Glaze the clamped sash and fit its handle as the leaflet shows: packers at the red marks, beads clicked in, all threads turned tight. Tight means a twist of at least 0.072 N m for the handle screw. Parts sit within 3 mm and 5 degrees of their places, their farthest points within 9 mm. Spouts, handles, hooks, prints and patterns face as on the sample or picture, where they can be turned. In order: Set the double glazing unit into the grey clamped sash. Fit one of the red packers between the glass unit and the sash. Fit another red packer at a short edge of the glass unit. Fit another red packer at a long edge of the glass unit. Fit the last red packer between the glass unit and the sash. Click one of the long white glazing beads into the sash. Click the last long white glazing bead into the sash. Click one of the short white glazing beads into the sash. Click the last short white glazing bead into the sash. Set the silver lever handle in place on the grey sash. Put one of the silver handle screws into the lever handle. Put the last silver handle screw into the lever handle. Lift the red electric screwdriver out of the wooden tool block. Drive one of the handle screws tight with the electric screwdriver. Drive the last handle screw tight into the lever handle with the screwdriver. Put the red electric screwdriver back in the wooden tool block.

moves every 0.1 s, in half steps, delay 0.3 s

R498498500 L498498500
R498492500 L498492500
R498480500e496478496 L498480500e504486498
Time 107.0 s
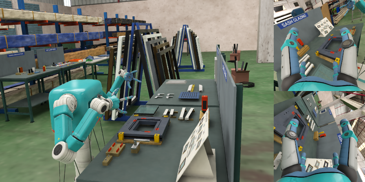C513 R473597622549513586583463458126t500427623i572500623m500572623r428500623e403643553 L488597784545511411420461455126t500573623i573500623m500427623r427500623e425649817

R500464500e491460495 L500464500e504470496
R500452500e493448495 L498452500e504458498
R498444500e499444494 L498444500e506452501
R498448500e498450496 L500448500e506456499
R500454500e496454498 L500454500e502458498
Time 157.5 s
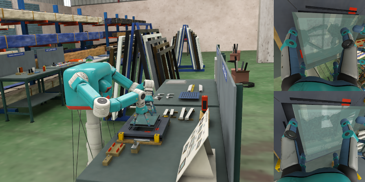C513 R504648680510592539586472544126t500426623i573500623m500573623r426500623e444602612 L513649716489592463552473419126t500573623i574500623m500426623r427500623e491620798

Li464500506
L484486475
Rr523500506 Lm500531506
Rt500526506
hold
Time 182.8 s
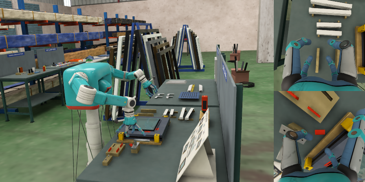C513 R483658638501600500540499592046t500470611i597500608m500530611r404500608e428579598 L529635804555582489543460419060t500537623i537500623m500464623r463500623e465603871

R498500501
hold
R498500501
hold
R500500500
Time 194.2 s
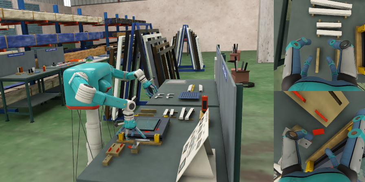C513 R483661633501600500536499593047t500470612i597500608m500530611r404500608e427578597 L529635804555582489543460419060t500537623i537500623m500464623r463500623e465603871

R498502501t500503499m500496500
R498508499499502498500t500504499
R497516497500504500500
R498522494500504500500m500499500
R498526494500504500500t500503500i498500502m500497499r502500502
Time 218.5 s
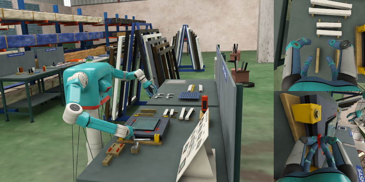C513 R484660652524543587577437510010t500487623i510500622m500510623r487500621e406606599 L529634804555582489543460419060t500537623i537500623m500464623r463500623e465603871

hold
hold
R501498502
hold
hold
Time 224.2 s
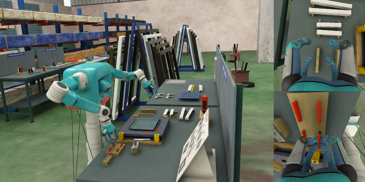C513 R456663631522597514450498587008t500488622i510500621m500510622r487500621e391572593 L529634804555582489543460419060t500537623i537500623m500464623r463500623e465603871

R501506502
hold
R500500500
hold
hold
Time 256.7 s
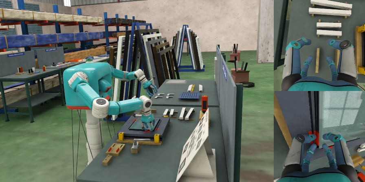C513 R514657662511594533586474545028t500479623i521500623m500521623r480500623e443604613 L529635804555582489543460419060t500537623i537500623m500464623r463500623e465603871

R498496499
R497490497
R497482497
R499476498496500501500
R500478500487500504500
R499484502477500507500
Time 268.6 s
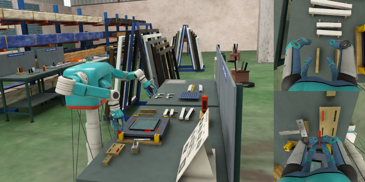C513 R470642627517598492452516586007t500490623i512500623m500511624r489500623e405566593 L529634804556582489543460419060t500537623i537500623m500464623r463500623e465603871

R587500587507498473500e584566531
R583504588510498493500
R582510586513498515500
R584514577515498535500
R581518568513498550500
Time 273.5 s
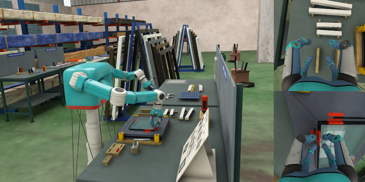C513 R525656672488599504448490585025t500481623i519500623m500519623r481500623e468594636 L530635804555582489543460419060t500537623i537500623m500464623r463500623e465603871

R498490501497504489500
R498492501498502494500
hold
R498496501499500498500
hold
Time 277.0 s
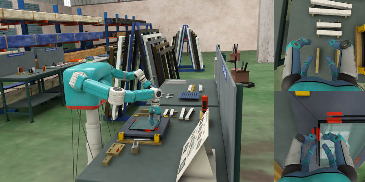C513 R525653672499600501451498587028t500479623i521500623m500520623r479500623e466592631 L529635804555582489543460419060t500537623i537500623m500464623r463500623e465603871

hold
hold
R497492505499500498500t500492500i508500500m500508500r492500500
R496488514499500496500t500484500i517500500m500517500r483500500
R490484536495500491500t500481500i520500500m500520500r480500500
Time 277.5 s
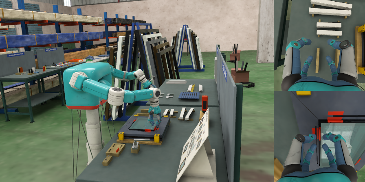C513 R525653672502600501451500587028t500479623i521500623m500520623r479500623e465592630 L530635804555582489543460419060t500537623i537500623m500464623r463500623e465603871

R485482561494500487500m500516500
R479484590492500486500
R475488610491500490500
R472496621485502500500
R472500623482502510500
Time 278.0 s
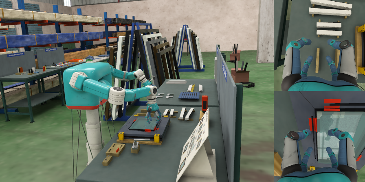C513 R523650681509600498451507587065t500460624i539500623m500539623r461500623e466591632 L530635804555582489543460419060t500537623i537500623m500464623r463500623e465603871

R475504612479502519500
R479510590478502523500
R485516561482502518500
R489518534489500512500
R493518512495500506500
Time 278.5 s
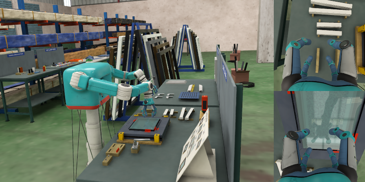C513 R516650712502598482451517586069t500459624i541500623m500542623r459500623e476592657 L530635804555582489543460419060t500537623i537500623m500464623r463500623e465603871

R496518501
R499514498500500500500
R499506498
hold
hold
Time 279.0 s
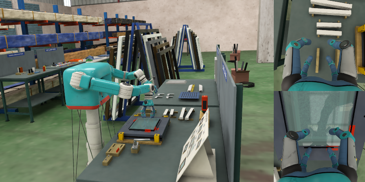C513 R514655718494597475450519585069t500459624i541500623m500542623r459500623e477594673 L530635804555582489543460419060t500537623i537500623m500464623r463500623e465603871

R498498501
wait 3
R499498498
hold
R497498497
R496496495
R496496495
R496498495
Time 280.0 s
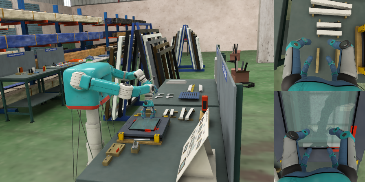C513 R514657718494597475450519585069t500459624i541500623m500542623r459500623e477594673 L530635804555582489543460419060t500537623i537500623m500464623r463500623e465603871

R497498497
R499498496
R500496500
R499492504
R500484506
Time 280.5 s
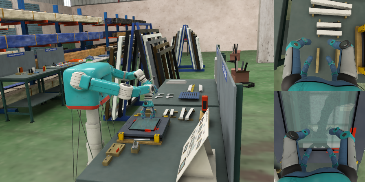C513 R514657716494597475450519585069t500459624i541500623m500542623r458500623e477594671 L530635804555582489543460419060t500537623i537500623m500464623r463500623e465603871

R500478506
R500478506
R499480504
hold
R498492501
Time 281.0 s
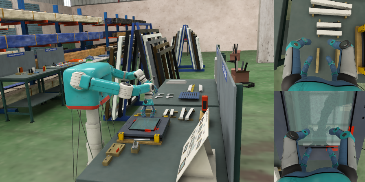C513 R514654717494597475450519585069t500459624i541500623m500542623r458500623e477593672 L530635804555582489543460419060t500537623i537500623m500464623r463500623e465603871

hold
hold
hold
R497494497501500498500t500509500i492500500m500492500r508500500
R495488491504500493500t500512500i488500500m500488500r512500500
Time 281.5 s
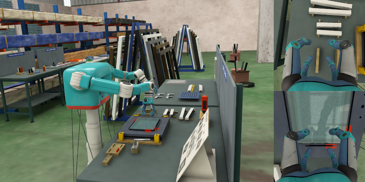C513 R514652718494597475450519585069t500459624i541500623m500542623r458500623e477592672 L530635804555582489543460419060t500537623i537500623m500464623r463500623e465603871

R490482480512498484500t500503500i497500500m500497500r503500500
R484478467521496473500t500502499i497500499m500497499r503500499
R477476452528496460500t500503500i497500500m500497500r504500500e476500371
R470478440530496453500t500504500i497500500m500497500r503500500
R462478428527496450500t500503500
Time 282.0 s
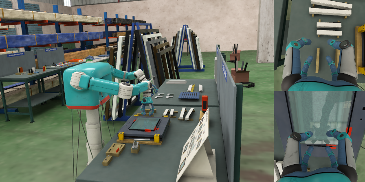C513 R513649715503598481451518585055t500467624i534500623m500535623r465500623e477592665 L530635804555582488543460419060t500537623i537500623m500464623r463500623e465603871

R458476415524496449500t500502500i498500500m500498500r502500500
R457478404518496455500
R460482395507498467500r502500500
R467486389495500485500t500499500i499500500m500498500
R470492388489502503500t500499500
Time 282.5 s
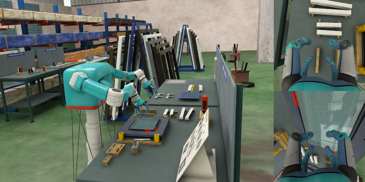C513 R505643696545589505456517588048t500470623i531500623m500532623r468500623e464593628 L530635804555582488543460419060t500537623i537500623m500464623r463500623e465603871

R469494388486504517500
R460496387487504525500
R454496389487502527500
R448496390489502524500
R445500393490504522500
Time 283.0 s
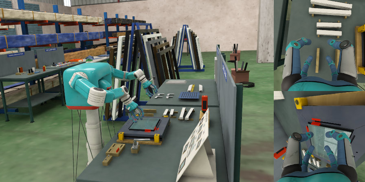C513 R496641667548588499457524587046t500470623i530500623m500530623r470500623e441585605 L530635804555582488543460419060t500537623i537500623m500464623r463500623e465603871

R440504397492502521500
R435512401494502521500
R432522406498502521500
R435532409503500524500
R441540415510500526500
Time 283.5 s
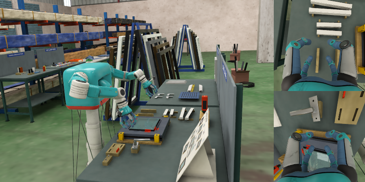C513 R482642638528595490454523586046t500470623i530500623m500530623r470500623e420571595 L529635804555582489543460419060t500537623i537500623m500464623r463500623e465603871

R454546430514500525500
R467548447515500523500
R481544466511500516500
R491540484
R497530497501500502500
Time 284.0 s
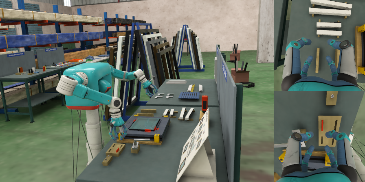C513 R466653616506600497451506587046t500470623i530500623m500530623r470500623e405565593 L529634804555582488543460419060t500537623i537500623m500464623r463500623e465603871

R498518501
R500508500
hold
hold
R498500501t500502500r501500500
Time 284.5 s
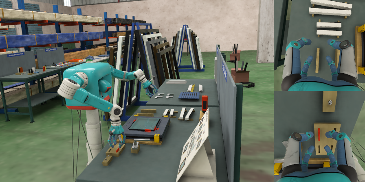C513 R465661613501600500451500587046t500470623i530500623m500530623r470500623e406569593 L529635804555582489543460419060t500537623i537500623m500464623r463500623e465603871

R499504502t500506500i496500500m500495500r505500500
R501512502
R501518502t500506500i496500500r505500500
R498520501t500506500i496500500m500495500r505500500
R498516501t500506500i496500500m500495500r505500500
R498510501t500506500i496500500m500495500r505500500
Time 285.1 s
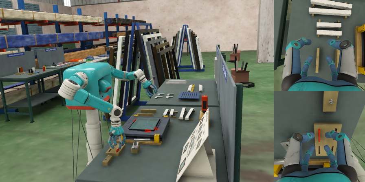C513 R465663613501600500451500587039t500474623i528500623m500527623r473500623e407570593 L529634804555582489543460419060t500537623i537500623m500464623r463500623e465603871

R500504500t500506500i496500500m500495500r505500500
Rt500506500i496500500m500495500r505500500
Rt500506500i496500500m500495500r505500500
Rt500506500i495500500m500495500r506500500
Rt500506500i495500500m500495500r506500500
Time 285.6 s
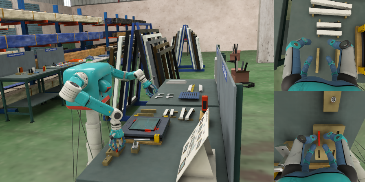C513 R465668613501600500451500587024t500483624i523500623m500521623r479500623e408573593 L529634804555582489543460419060t500537623i537500623m500464623r463500623e465603871

Rt500506500i495500500m500495500r506500500
Rt500506500i495500500m500494500r506500500
Rt500500499i495500500m500499499r506500499
Ri495500500r506500500
Ri500500499r506500500
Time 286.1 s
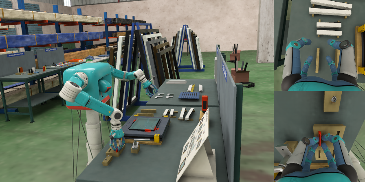C513 R465668613501600500451500587011t500490624i517500623m500515624r486500624e408573593 L529635804555582489543460419060t500537623i537500623m500464623r463500623e465603871

Rt500506498i496500498m500494498r504500498
Rt500507498m500493498r504500497
Ri494500498r504500496
Rm500493497r504500497
R498500501
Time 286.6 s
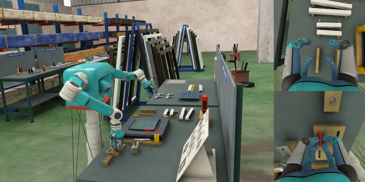C513 R465668613501600500451500587009t500492624i515500623m500514623r492500624e408573593 L529635804555582489543460419060t500537623i537500623m500464623r463500623e465603871

hold
hold
R498496501
R498492501r503500499
R498482501
R500470500
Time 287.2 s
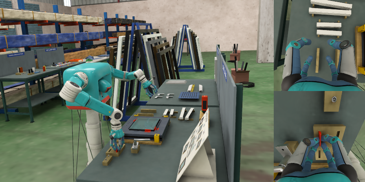C513 R465668613501600500451500587008t500492624i514500623m500514624r491500623e408573593 L529635804555582489543460419060t500537623i537500623m500464623r463500623e465603871

R501452502m499494497r504500497
R502438508499502496500
R509430522495510491500
R516426541491518484500
R532430566491528478500e511480503
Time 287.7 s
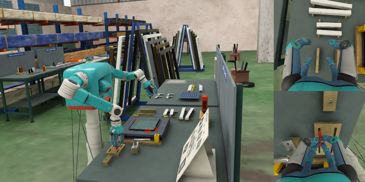C513 R465660613501600500451501587007t500492624i514500624m500513623r491500623e407570593 L529635804555582489543460419060t500537623i537500623m500464623r463500623e465603871

R546440582493536475500
R558452595499540477500
R563464604509544481500m499494498r504500499
R561476611516546483500m499494498
R554486617518546484500m499494497
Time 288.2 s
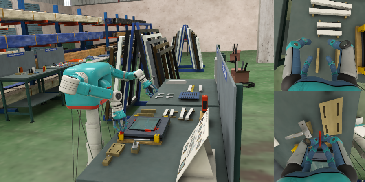C513 R473643629518598491474513596007t500492624i514500624m500513623r491500623e408564593 L529634804556582489543460419060t500537623i537500623m500464623r463500623e465603871

R549494621521544481500m499494497r504500498
R543498623525544480500m498494497e590554542
R541498621529544477500m498494498
R539498624532542474500m498494497r503500498
R533502624537542476500m498494497
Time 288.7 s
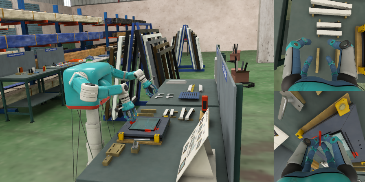C513 R488639660531595497515498599007t500492624i514500624m500513623r491500624e432577599 L529635804555582489543460419060t500537623i537500623m500464623r463500623e465603871

R524504622539542482500m498494497
R520508621534544500500m498494497r504500498
R519512620525544520500m498494498
R526516613510544541500m498494497
R527520605497540553500m498494497
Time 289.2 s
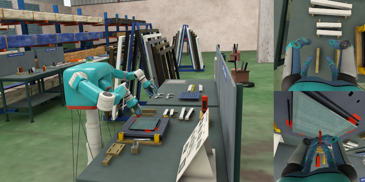C513 R498640693548587510548464580007t500492624i514500624m500513623r491500623e452595615 L529634804555582489543460419060t500537623i537500623m500464623r463500623e465603871

R524522587489534553500m498494497
R521524569483528549500m498494498
R513526544485518534500m498494498
R507528525491510519500m498494498
R503522510496506507500m498494497
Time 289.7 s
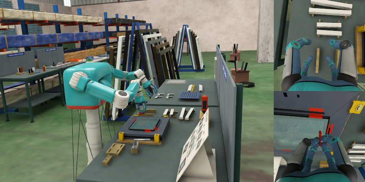C513 R504646719512599499583490554007t500492624i514500624m500513623r491500623e471602650 L530635804555582489543460419060t500537623i537500623m500464623r463500623e465603871

R501514502m498494497
R500506500m498494497
Rm498494497
Rm498494497
Rm498494497
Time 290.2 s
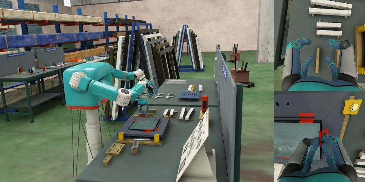C513 R506652724498600492588505548007t500492624i514500624m500513623r491500623e473602665 L530635804555582489543460419060t500537623i537500623m500464623r463500623e465603871

Rm498494498
Ri495500497m498494498
R500498500502498501500m498494498
R500500500509496503500m498494497
R500502500516494504500i495500498m498494497
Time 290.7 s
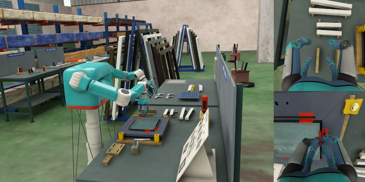C513 R506652724499600492588505548007t500492624i514500623m500513623r491500623e473603664 L530635804555582489543460419060t500537623i537500623m500464623r463500623e465603871

R501504502513496502500m498494497
R501506502m498494497
R499508502m498494498
R498510501m498494498
R498510499m498494498
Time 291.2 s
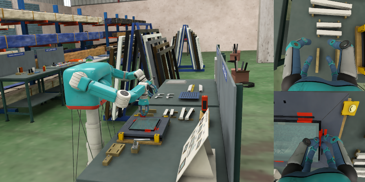C513 R506653724497600501586503551007t500492624i514500623m500513623r491500623e472604662 L529635804555582489543460419060t500537623i537500623m500464623r463500623e465603871

R497508497m498494497
Rm498494497
R499500498m498494497
Rm498494497
R498500501m498494497
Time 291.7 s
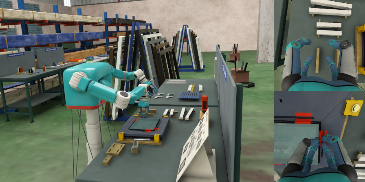C513 R506656724497600501586502551007t500492624i514500623m500513624r491500623e472606662 L530635804555582489543460419060t500537623i537500623m500464623r463500623e465603871

R498500501m498494497
Rm498494497
Rm498494498
Rm498494498
Rt500504498i496500498m499496498r502500499
Rt500501499i499500499m500498499r501500499
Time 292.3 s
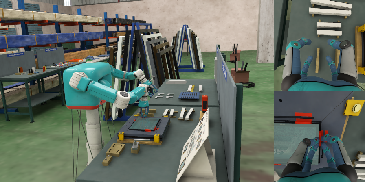C513 R506656724497600501586502551007t500492624i514500623m500513623r491500623e472606662 L529634804555582489543460419060t500537623i537500623m500464623r463500623e465603871

Rt500499500i501500500m500501500r499500500
Rt500498500i502500500m500502500r498500500
Rt500496500i503500500m500503500r496500500
Rt500495500i504500500m500504499r495500500
Rt500488500i509500500m500508499r490500500
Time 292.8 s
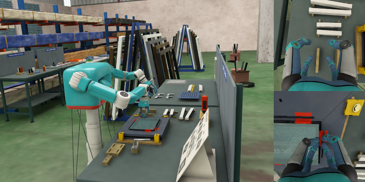C513 R506656724497600501586502551008t500492624i515500623m500514624r491500623e472606662 L529635804555582489543460419060t500537623i537500623m500464623r463500623e465603871

Rt500488500i506500500m500506500r489500501
Rt500489499i502500500m500502500r490500500
Ri497500500m500498500r492500501
Rt500501500
R498496501t500504500
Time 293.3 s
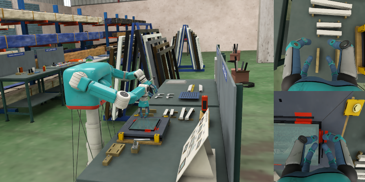C513 R506656724497600501586503551024t500482623i522500623m500520623r484500622e471606662 L529635804555582489543460419060t500537623i537500623m500464623r463500623e465603871

R498494501
R500490500501502496500r499500501
R500484500500504494500r502500500
R500484500r504500500
R501486502499502496500r504500500
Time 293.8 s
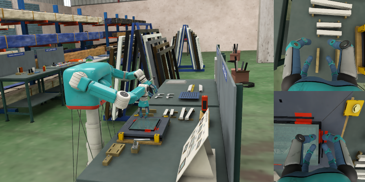C513 R506656724497600501586503551025t500480623i519500623m500519623r477500623e472606662 L530635804555582489543460419060t500537623i537500623m500464623r463500623e465603871

R501490502499502496500r503500500
R498494501
hold
hold
hold
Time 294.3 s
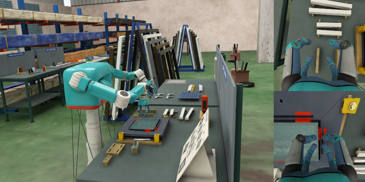C513 R507653725501600500587499549024t500481623i519500623m500519623r480500623e472605661 L530635804555582489543460419060t500537623i537500623m500464623r463500623e465603871

R495496497494500502500
R489496493489500503500
R487500491485500505500
R488504489485500505500
R492508494490500503500
